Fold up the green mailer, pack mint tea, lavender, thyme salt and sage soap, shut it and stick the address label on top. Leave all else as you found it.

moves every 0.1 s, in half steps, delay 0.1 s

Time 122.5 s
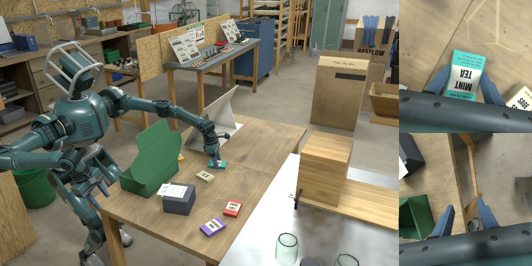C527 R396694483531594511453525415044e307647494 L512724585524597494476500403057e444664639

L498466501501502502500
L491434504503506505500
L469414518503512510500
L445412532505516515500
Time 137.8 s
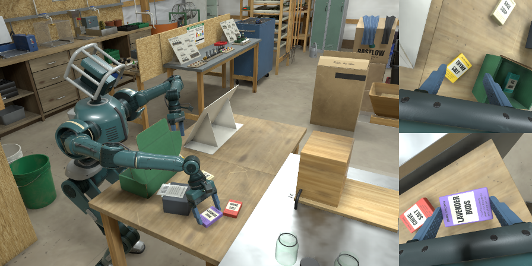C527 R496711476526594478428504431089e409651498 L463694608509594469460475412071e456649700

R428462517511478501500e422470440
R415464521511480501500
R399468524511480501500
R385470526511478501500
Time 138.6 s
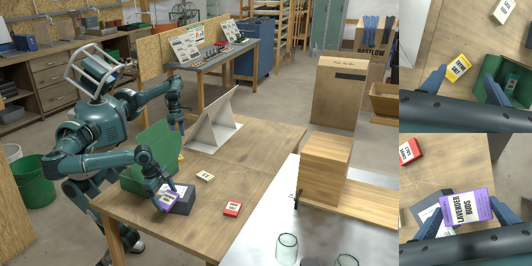C527 R454697486531595500451516414089e366645475 L463694608509594468460475412071e456649700

R357488530509482503500
R359490530509484502500
R357494530509484502500 L500500500
R355498531509484502500
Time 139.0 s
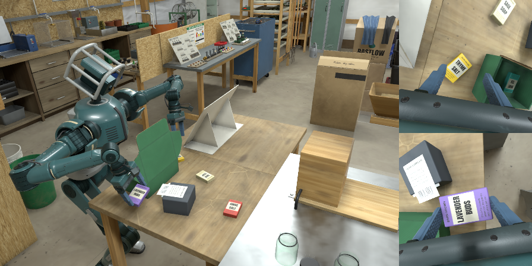C527 R424694493530595510462521410089e339654473 L463694608509594468460475412071e456649700

R354498529507486502500e382586546
R390500522505490503500e418568541
R447502512
R488502502
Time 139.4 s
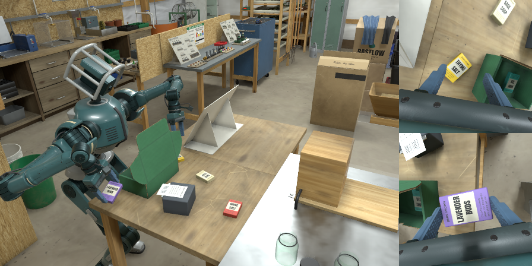C527 R399694498529594516470525408089e316670481 L463694608509594468460475412071e456649700

hold
hold
hold
B499500498
B496500488
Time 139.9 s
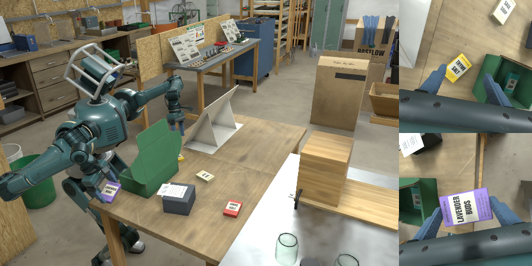C527 R399694498528595516470525408089e314670482 L463694608509594469460475412071e456649700

B489500470
B483499452
B479499442
B480500443
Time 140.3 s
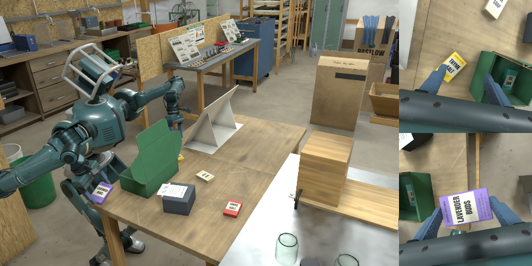C527 R387694497529595514463525410089e302670487 L459694602507594468453475415071e459649694

B484500454
B490500472
hold
hold
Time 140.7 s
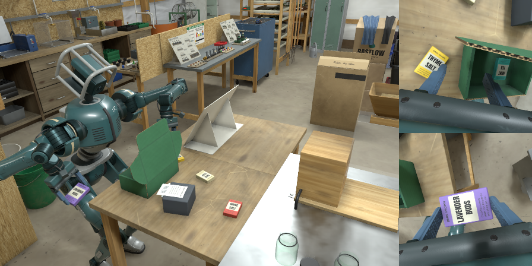C527 R365694497531594510451525416089e279671499 L451694591503594467442475423071e464649682

hold
hold
hold
R544472522494500501500 L513538532513524491509
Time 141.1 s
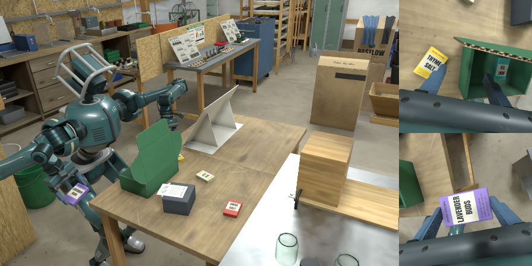C527 R366694497531595510452525416089e280670499 L451694591503594467442475422071e464649683

R586448544487502500500 L526578564525550484500
R604450562482502501500 L533598582531562481500
R601468568484502500500 L529590578529560482500
R599488581487502498500e620406462 L516556550520538487500
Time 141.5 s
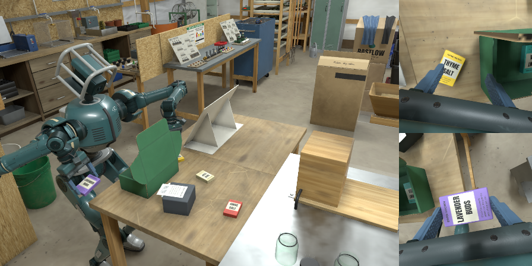C527 R379687504530595502450517415089e293658489 L455707601504598480421490440080e462654687

R601504593489502497500e638404477
R600516605489502497500e656406494
R598524613490500499500e676416513 L500498500500500500500
R594530613490500499500e678430535
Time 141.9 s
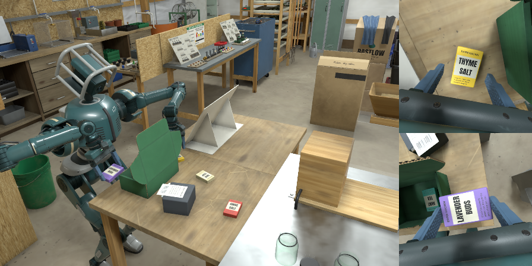C527 R400686522531595492449510414089e322638484 L457714608506599488411500453080e461656690

R587534605489502497500e670448553
R572538590489502497500e647468561
R558544573490502499500e621486559
R541558546492500498500e588504545
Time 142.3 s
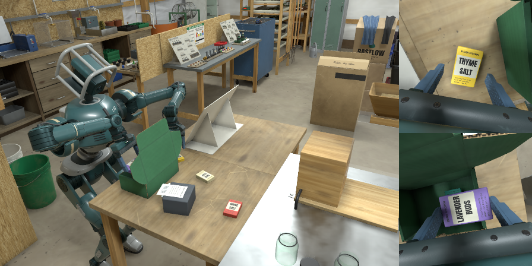C527 R419694546531593483448502414089e363626497 L457714608506599488411500454080e461656690

R527574524495500498500
R515590510
R507596505
R503578501
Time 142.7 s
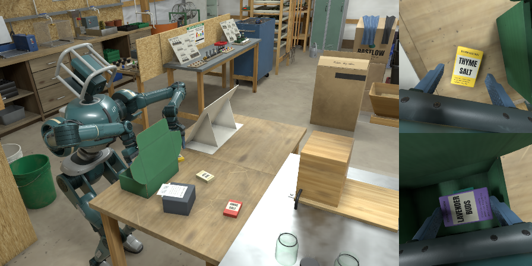C527 R423708551532593480448499414089e373630500 L457714608506599488411500454080e461656690

R502548499
R500520500
R497510499
L502502499
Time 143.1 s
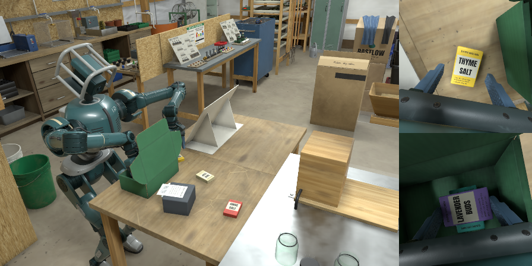C527 R424718551533593481448500414089e377636500 L457713608506599487411500454080e461656690

hold
hold
hold
R500500500500500500500
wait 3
R500500500
hold
hold
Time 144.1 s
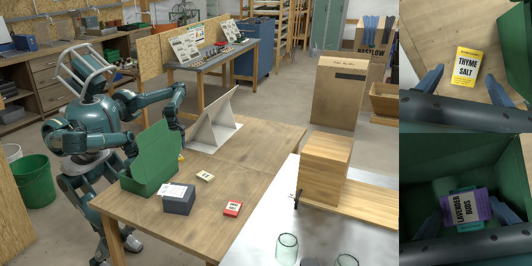C527 R424718551533593481448501414089e376636500 L458714608506599488411500454080e461657690

hold
R500500500500500500512
hold
hold
hold
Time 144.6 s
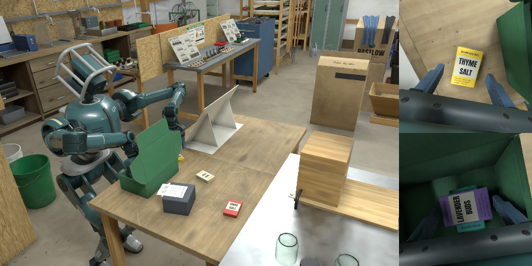C527 R424718551533593481448501414101e376636500 L458714608506599488411500454080e461657690

R499488498 L500504500
R495444496498500501500 L499516498
R493406492 L501530497
R489406488503498501500 L501536497
R484432479507498501500 L500538496
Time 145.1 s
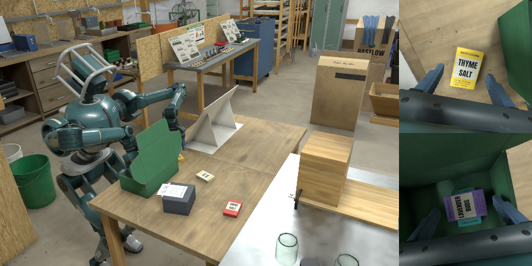C527 R423708550533592480448500414101e372631500 L458717608506599488411500454080e461658689

R476454465509498500500 L500536496
R466464450511496499500 L500532496
R455470434512496498500e382518446 L501520497500502500500
R445476416514496497500e358534448
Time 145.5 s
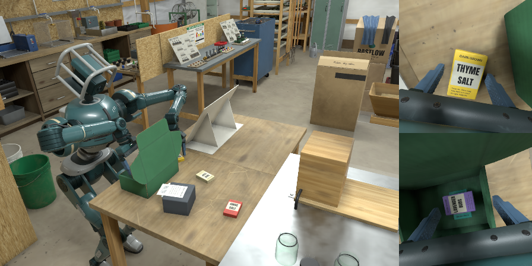C527 R419697544533593487450506414101e357629492 L457724607506599488411500454080e462660688

R437482405512496498500 L500500500
R432486396512496498500
R430492392511496499500
R435496401508496498500
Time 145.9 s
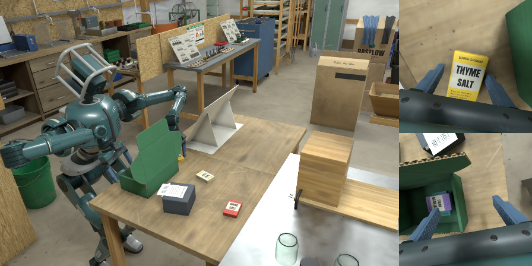C527 R406692525536593497453515413101e326639483 L458725607506599487411500454080e462661688

R459498438504498500500
R485500476
hold
hold
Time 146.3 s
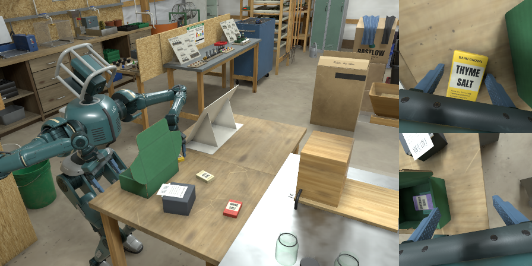C527 R397692512537593502455520413101e308650484 L458725607506599487411500454080e462661688

L500500500500500500464
hold
hold
hold
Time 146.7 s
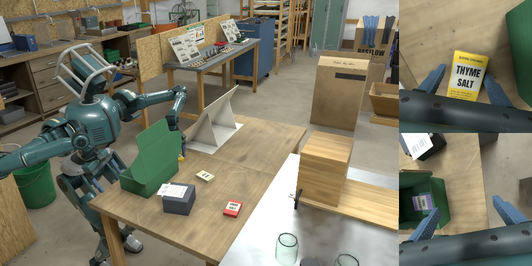C527 R397692512536593502455519413101e308649484 L458725607506599487411500455070e462661688

hold
hold
L498492501500498500500
L497462499500490500500
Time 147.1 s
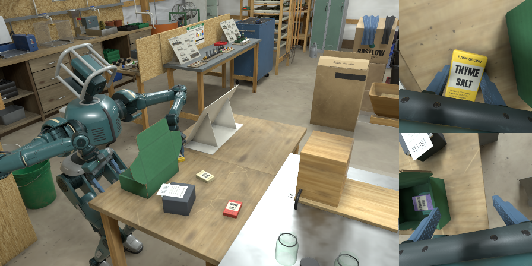C527 R397692512536593502455519413101e308649484 L458725607506599487411500454057e462661688

L493426492500478500500
L478398473502452499500e516452459
L459394450503434501500e528438421
L444416426501436502500
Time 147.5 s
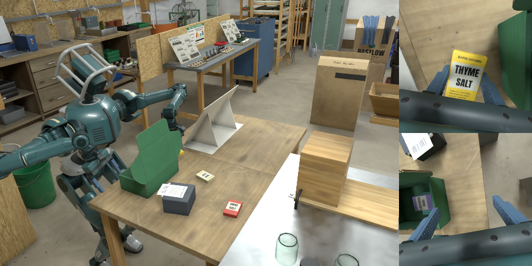C527 R397692512536593502455519413101e308649484 L456712605508599489421500439057e463656685

L436446407501450502500
L428472389500472500500
L427492383
L447526415e498494396
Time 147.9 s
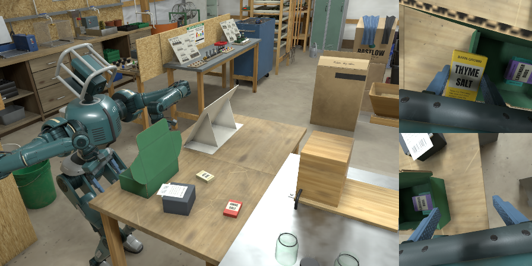C527 R397692512536593501455519413101e308649484 L443699586512599494447501415057e469645658

L474560457
L491598484
L496616493498500501500
L498594496
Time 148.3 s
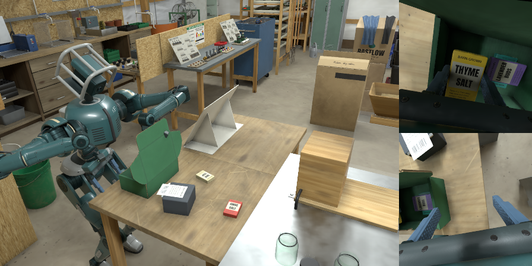C527 R397692512536593502455519413101e308649484 L436710574512599493448501415057e469648642

L500556500
L501522502
L501506502
hold
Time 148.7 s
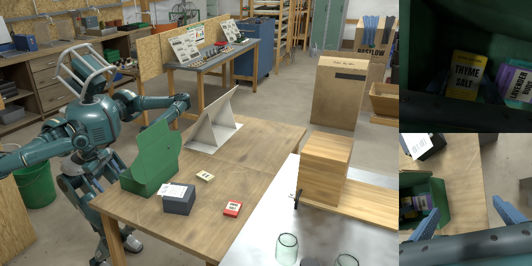C527 R397692512536593502455519413101e308649484 L435724574512599493447500415057e469656640

hold
L500500500500500500512
hold
hold
hold
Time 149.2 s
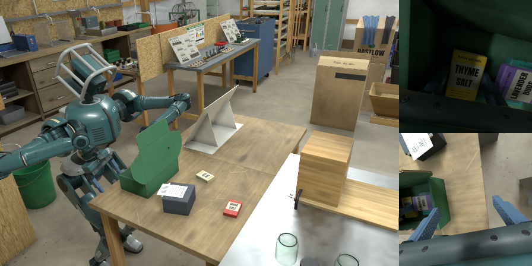C527 R397692512536593502455519413101e308649484 L435724574512599492447500415069e469656640

L501488502
L502440504
L503392505
L504372511
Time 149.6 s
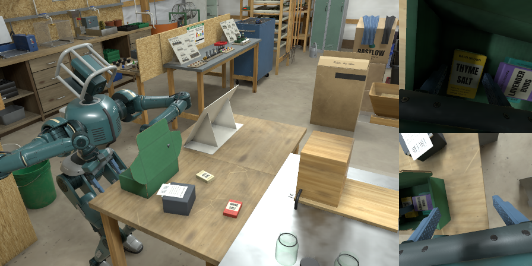C527 R397692512536593502455519413101e308649484 L436719574512599493448500415069e469654641

L510376522500502500500e490434535
L517378543500504500500
L525378566500506500500
L536388583500508500500
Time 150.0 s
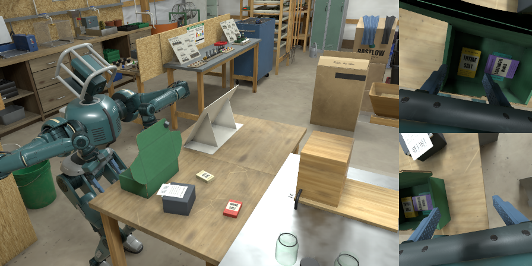C527 R397692512536593502455519413101e308649484 L438690581512599492446500416069e467638654

L550402587501508502500
L572424573503508501500
L595442548502508499500e488504561
L616462512502508499500e496504523
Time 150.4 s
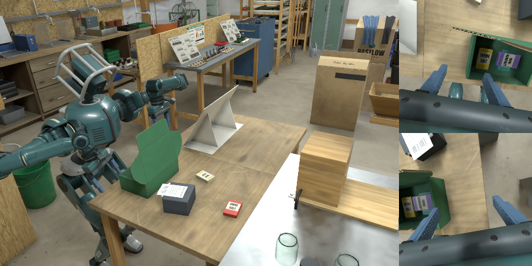C527 R397692512536593502455519413101e308649484 L448672595511599491442499419069e465637669

L624482478502506499500e507508487
L614524449502506499500e515516460
L598560433501506497500e517522447
L582588425499508498500
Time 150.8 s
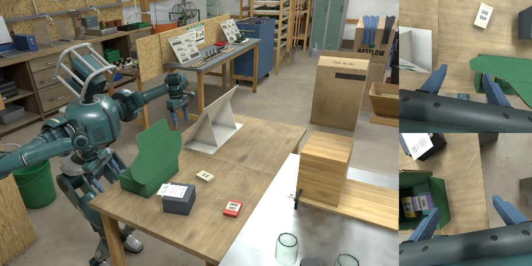C527 R397692512536593502455519413101e308649484 L471669593510599491438500422069e466639669

L572600424499508498500
L562602425499506498500
L552598428501506497500
L542596431499506498500
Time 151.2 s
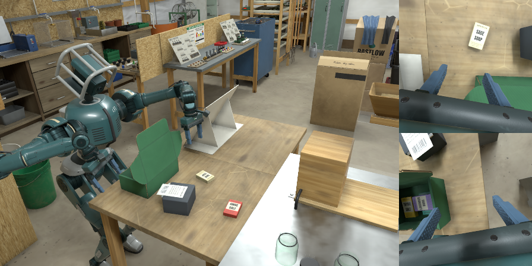C527 R397692512536593502455519413101e308649484 L486687578510599491434500425069e469646656

L534598433499506498500
L525598434499506498500
L516592441
L508560464499502498500
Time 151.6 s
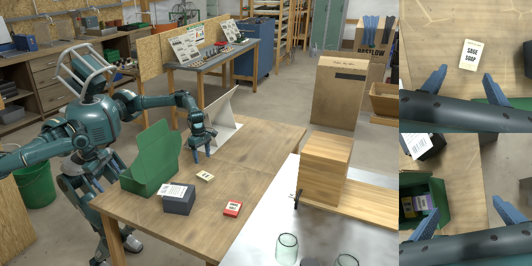C527 R397692512536593502455519413101e308649484 L493706564509599490430500428069e470655643

hold
L501504497
hold
L501508497
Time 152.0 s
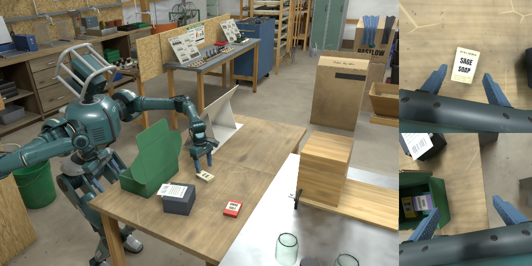C527 R397692512536593502455519413101e308649484 L494713560510599490430500429069e469658638

L504526498500502500500
L505546497
L507556496
L507550496
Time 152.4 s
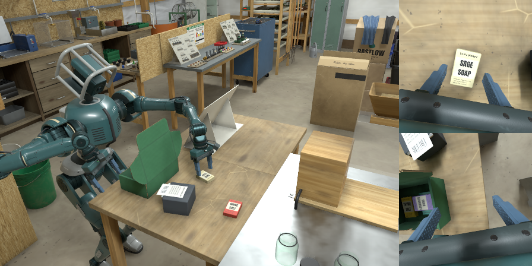C527 R397692512536593502455519413101e308649484 L495718559510599490429500430069e469661637

L504530498
L502510499
hold
hold
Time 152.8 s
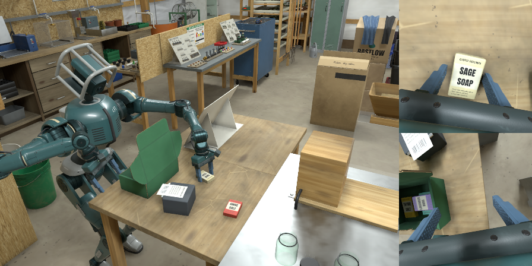C527 R397692512536593502455519413101e308649484 L496725559510599490429500430069e469664636

L500500500500500500469
hold
hold
hold
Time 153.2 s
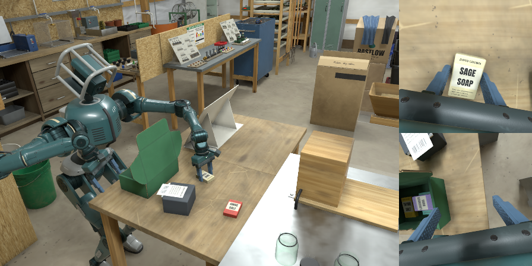C527 R397692512536593502455519413101e308649484 L496725559510599490429500430053e469664636

hold
hold
L500492500
L500466500
L498432501
